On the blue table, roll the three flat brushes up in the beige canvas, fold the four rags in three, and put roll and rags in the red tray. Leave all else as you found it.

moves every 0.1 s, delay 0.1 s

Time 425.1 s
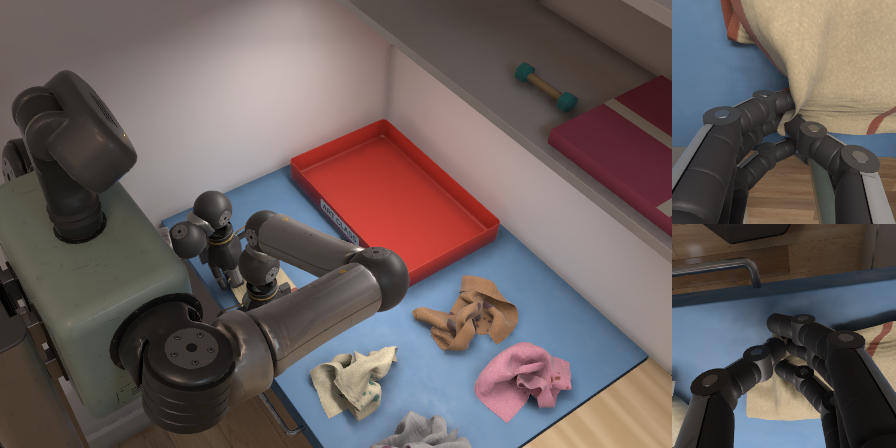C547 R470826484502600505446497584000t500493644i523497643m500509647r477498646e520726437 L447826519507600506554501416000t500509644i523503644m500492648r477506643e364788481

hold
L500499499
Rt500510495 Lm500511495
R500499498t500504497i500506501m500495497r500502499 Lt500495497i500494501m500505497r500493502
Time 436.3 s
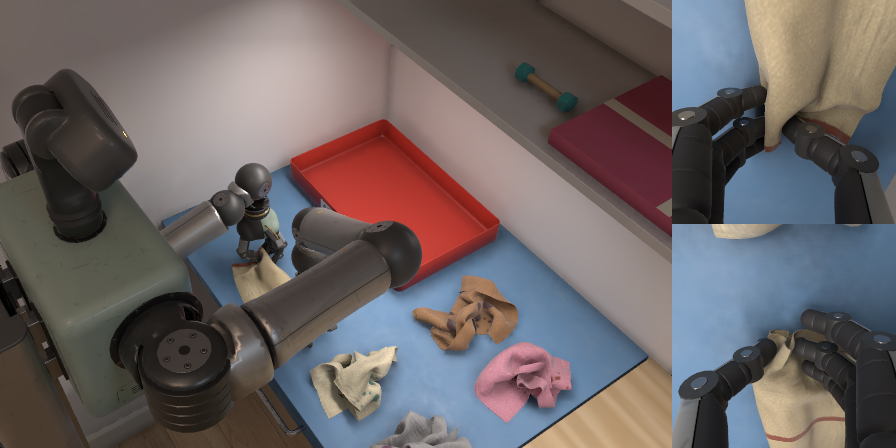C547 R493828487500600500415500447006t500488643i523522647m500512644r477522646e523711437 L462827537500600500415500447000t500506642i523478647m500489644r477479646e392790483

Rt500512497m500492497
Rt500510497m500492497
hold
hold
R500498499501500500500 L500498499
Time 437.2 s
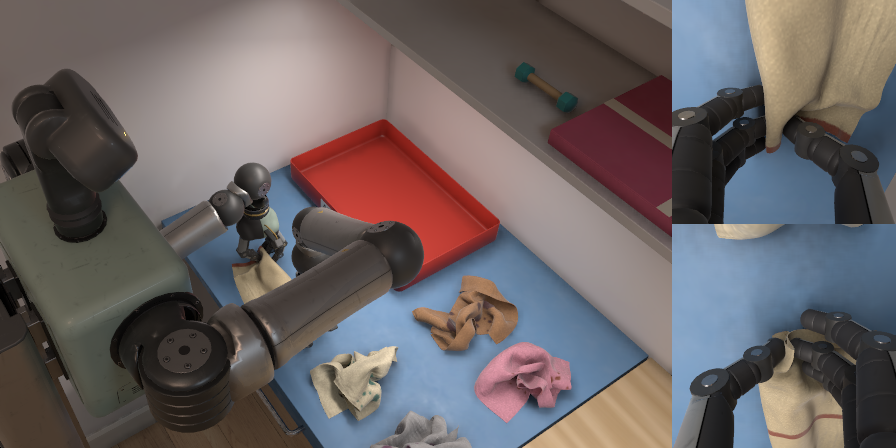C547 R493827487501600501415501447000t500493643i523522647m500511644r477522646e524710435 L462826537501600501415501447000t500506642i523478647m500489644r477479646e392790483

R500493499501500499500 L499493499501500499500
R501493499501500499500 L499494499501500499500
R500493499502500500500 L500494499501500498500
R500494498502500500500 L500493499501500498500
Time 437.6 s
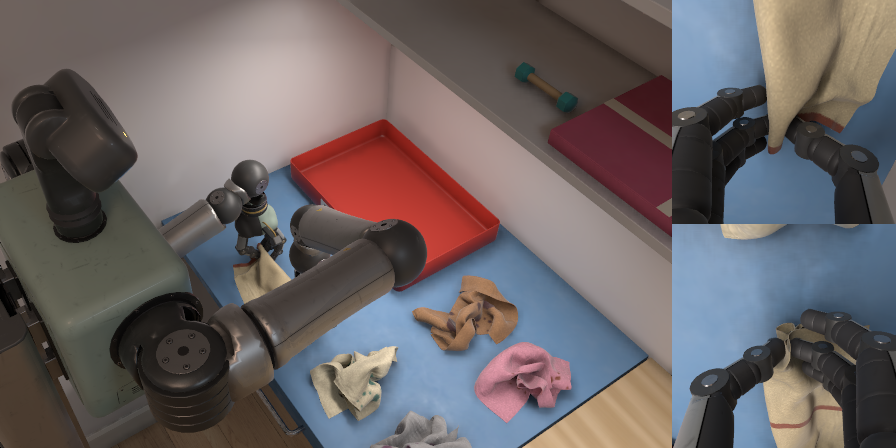C547 R494824487502600504415503447000t500493643i523522647m500511644r477522646e525708434 L462824537503600502415504447000t500506642i523478647m500489644r477479646e391790482

R500494498 L499493499501500499500
R499493499501500499500 L499493499501500499500
R499493499502500499500 L500494499501500499500
R500494499 L500495499501500499500
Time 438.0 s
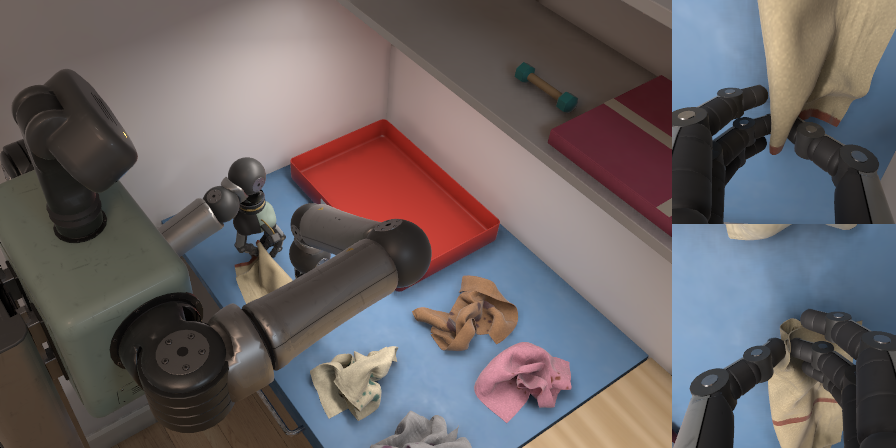C547 R493821487502600506415505447000t500493643i523522647m500511644r477522646e526706433 L462821537505600504415506447000t500506642i523478647m500489644r477479646e391790482

R500496498 L499496499
hold
L500498500
hold
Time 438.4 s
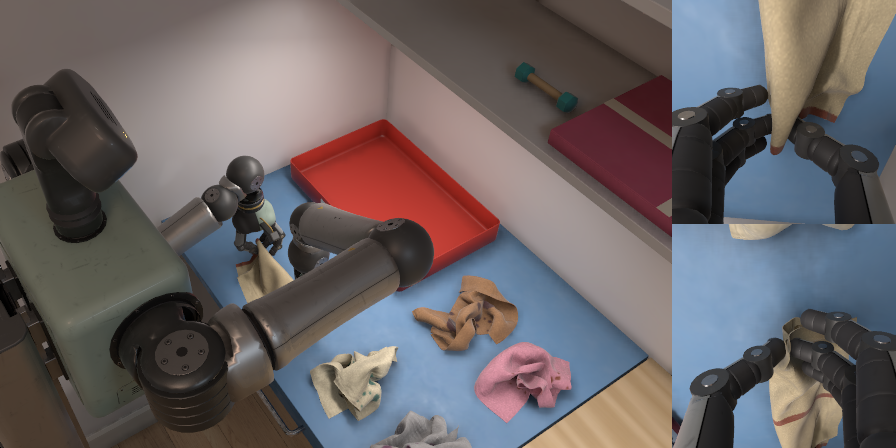C547 R494820487502600507415506448000t500493643i523522647m500511644r477522646e527706433 L461820537505600504415507447000t500506642i523478647m500489644r477479646e391790482

hold
hold
hold
R500498499501500499500 L499498499501500499500
R500496499 L499497499
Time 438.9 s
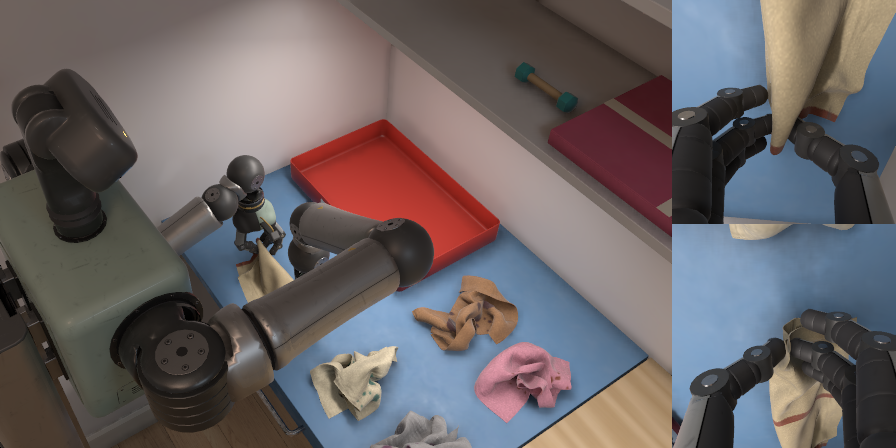C547 R494820487503600507415506448000t500493643i523522647m500511644r477522646e527705433 L462820538506600504415507447000t500506642i523478647m500489644r477479646e390790482

R500494499502500499500 L499495499501500499500
R500494498502500499500 L499494499501500498500
R500494498502500499500 L499493499502500498500
R500494498502500499500 L499493499502500498500
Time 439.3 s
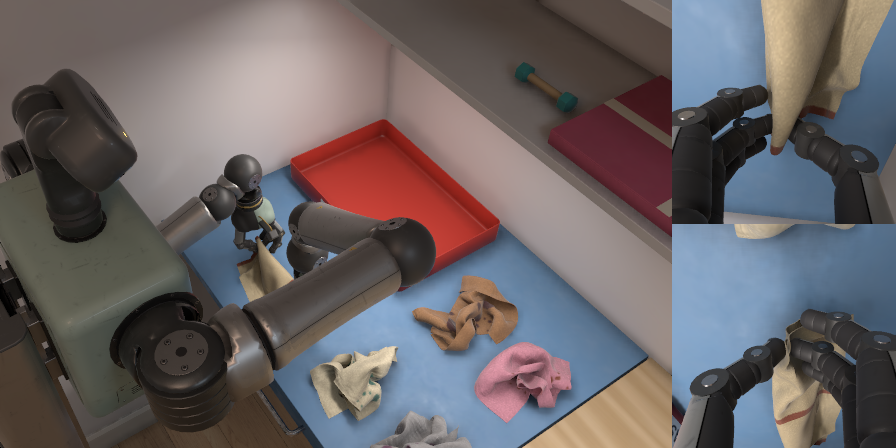C547 R494818487504599509415508448000t500493643i523522647m500511644r477522646e527704432 L461818538508599506416510447000t500506642i523478647m500489644r477479646e389791481

R500493498502500499500 L499493500501500498500
R500493498502500499500 L499494500501500498500
R500494498502500499500 L499494499
R500494498502500499500 L499494499502500498500
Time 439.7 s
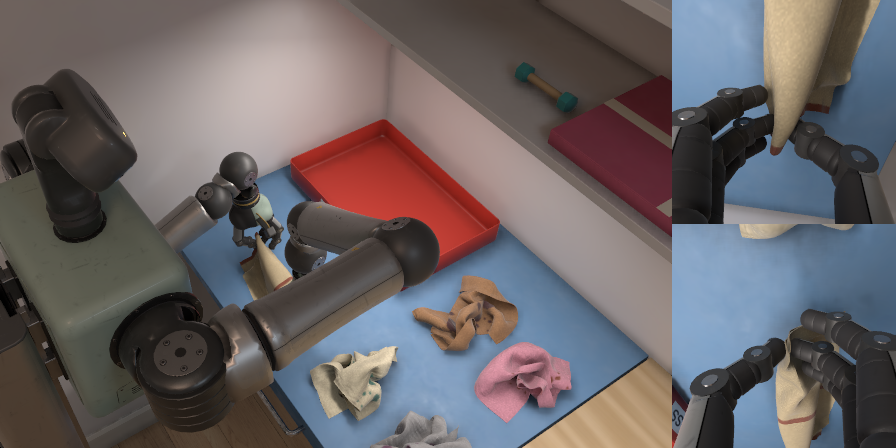C547 R494816487505599512415511448000t500493643i523522647m500511644r477522646e529702430 L461816538511599508416514448000t500506642i523478647m500489644r477479646e389791481

R500495498502500499500 L499494500
R500496498
L500497499
hold
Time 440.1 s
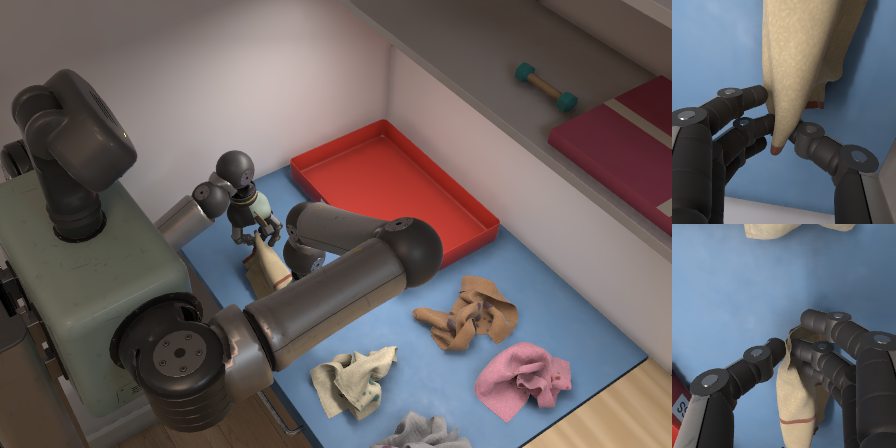C547 R494814486506599514415513448000t500493643i523522647m500511644r477522646e529701429 L461814538512599510416516448000t500506642i523478647m500489644r477479646e388791480

hold
R499499499
L499499499
hold
hold
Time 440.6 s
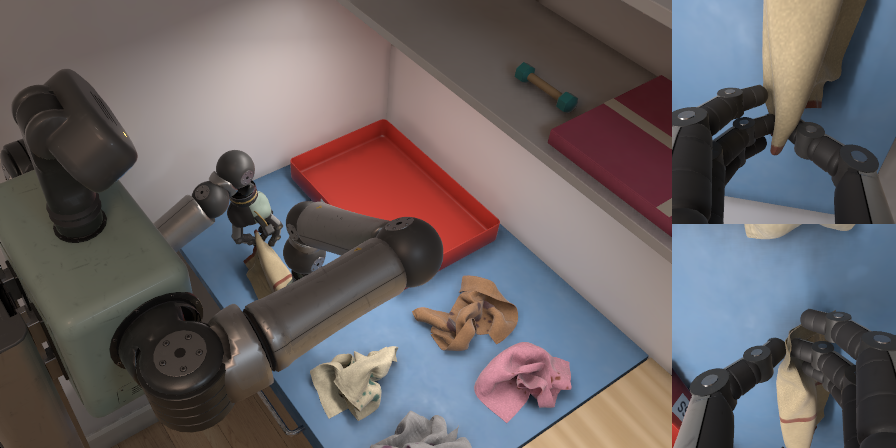C547 R494814486506599514415513448000t500493643i523522647m500511644r477522646e529701429 L461814538512599510416516448000t500506642i523478647m500489644r477479646e388791480

hold
R500496501502500499500 L500496501501500498500
R501492503503499498500 L501492503
R501488505504499497500 L501488505502500497500
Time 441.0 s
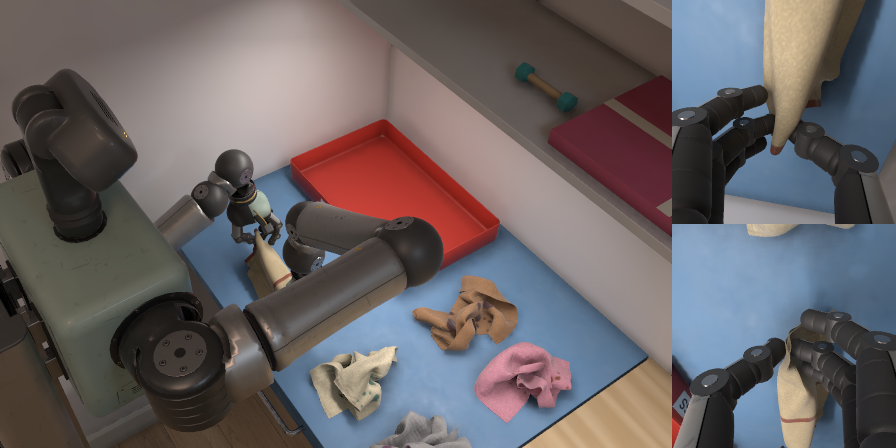C547 R494812487508598516416515448000t500493643i523522647m500511644r477522646e529700429 L461812539514598510416517448000t500506642i523478647m500489644r477479646e389791480

R502485507504500497500e499489500 L501486508503500496500
R502486509505500497500e497489503 L501486509503500495500
R502489510505500496500e498494502 L502488509503500496500
R502492510504500497500e497497504 L502492510502499497500
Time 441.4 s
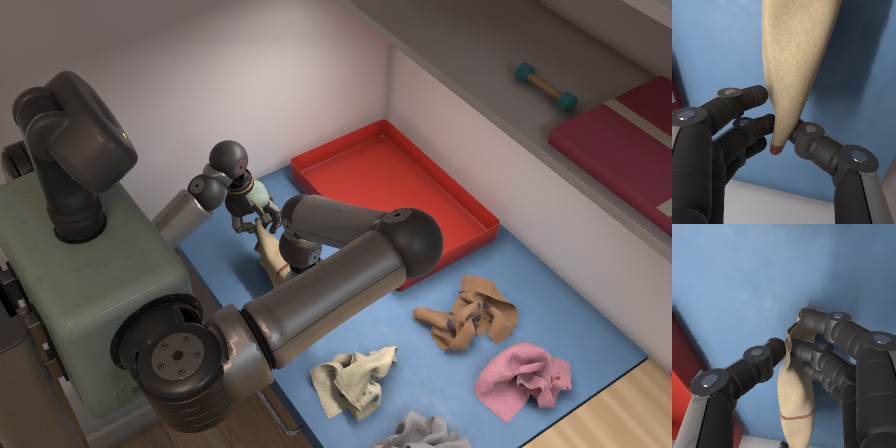C547 R495807492512596523417523449000t500493643i523522647m500511644r477522646e528696430 L462807543520597515418525449000t500506642i523478647m500489644r477479646e391791480

R502496511503499498500 L502496511502499497500
R503497512503499498500 L503497512502500497500
R503497512503500498500 L502497513502500498500
R503497513502500498500 L502497513501500498500
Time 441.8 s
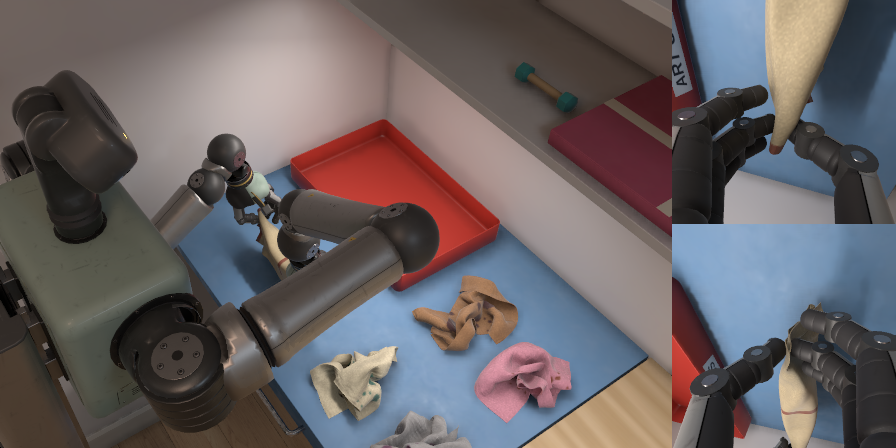C547 R497806497515595528418528450000t500493643i523522647m500511644r477522646e527696431 L463806549524596517419529449000t500506642i523478647m500488644r477479646e394791481

R503497514502500498500 L502497514501500498500
R503497514502500498500 L503497514502500497500
R504498514502500498500 L503497514
R504498515503500498500 L503497515501499498500
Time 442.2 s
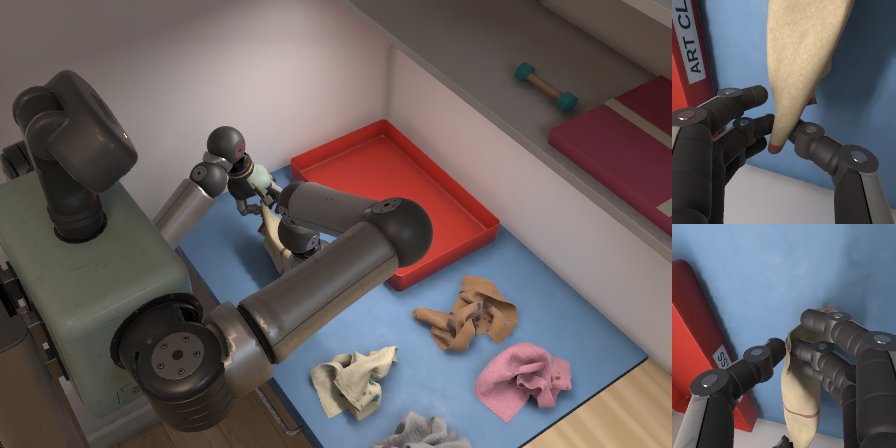C547 R498805504518594530419531450000t500493643i523522647m500511644r477522646e525696434 L465805556527594519420533450000t500506642i523478647m500488644r477479646e398790482

R504498516503500498500 L503498516501499498500
R503498515 L503498515502500498500
R503498515502499499500 L503498515502500498500
R503498516503499498500 L503498515502500497500
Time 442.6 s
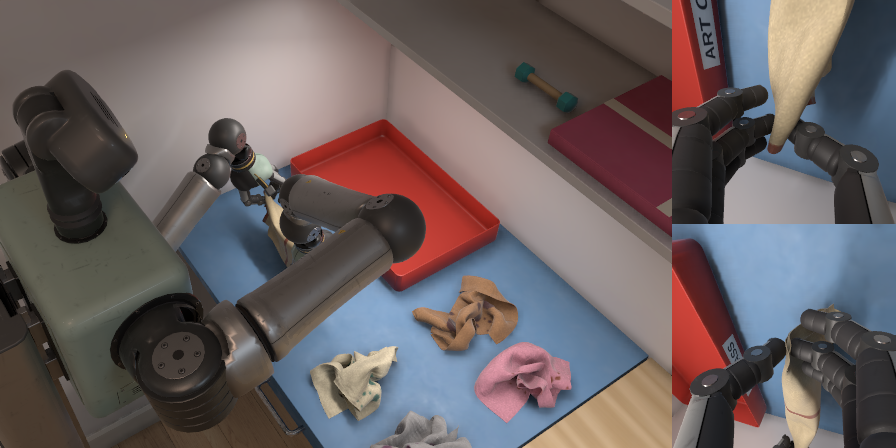C547 R500804512519592533420534451000t500493643i523522647m500511644r477522646e523697437 L466805563529593521421536450000t500506642i523478647m500488644r477479646e403789484

R504499516503500498500 L503498516
R504499515503500498500 L503498515501500498500
R504499515502500498500 L504498515502500498500
R505499514502500498500 L504499514502499498500
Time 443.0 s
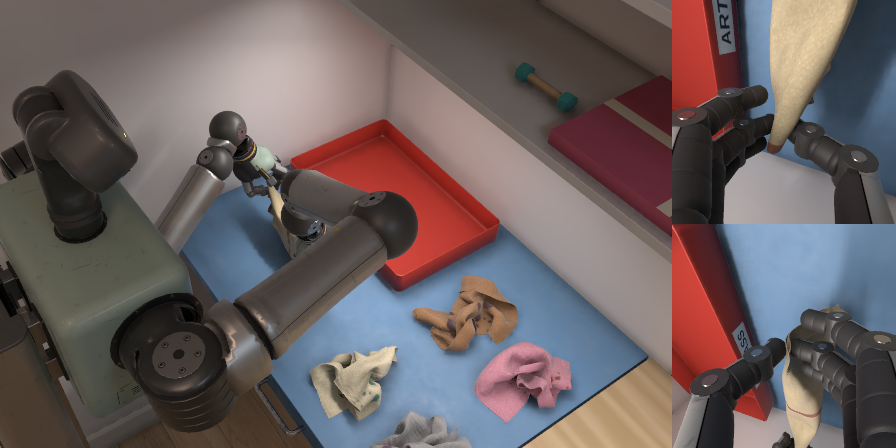C547 R501804519522591536421538452000t500493643i523522647m500511644r477522646e520699440 L467804570533592522423539450000t500506642i523478647m500488644r477479646e408788485

R504499514502500498500 L503498515501499498500
R504499514502500498500 L503498514501500498500
R504499514502500499500 L504499514502500498500
R504500514502500499500e492502508 L504499514502499498500
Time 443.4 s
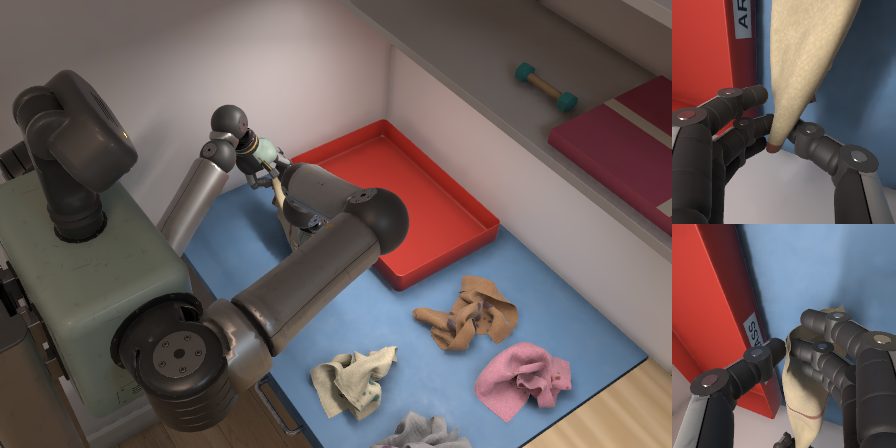C547 R503804526524589539422541453000t500493643i523522647m500511644r477522646e517700443 L469804577535590524424543451000t500506642i523478647m500488644r477479646e413786488

R505500514502500498500 L504499513501499498500
R505499514502499498500 L503499514501500498500
R504500514502499499500 L504499514501500498500
R505500514502500499500 L504500513501499498500
